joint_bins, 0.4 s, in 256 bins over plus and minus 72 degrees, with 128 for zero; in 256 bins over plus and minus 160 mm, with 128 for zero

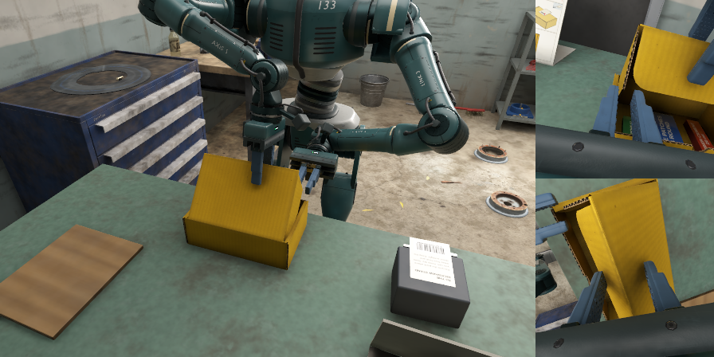R joints 105 6 -114 94 91 -66 -2, 457 28 165, 22 0 -98, 98 -2 22, 45. L joints 56 31 -119 121 -41 -107 111, 403 106 119, 100 2 -9, 2 -100 1, 16. Torso joints 455. Base. Camera 1074 291 592, -78 -31 -55, -37 93 0

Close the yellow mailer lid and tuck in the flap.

129 128 126 131 123 130 131 101 116 157 136 140 111 144 117 38 128 128 128 128
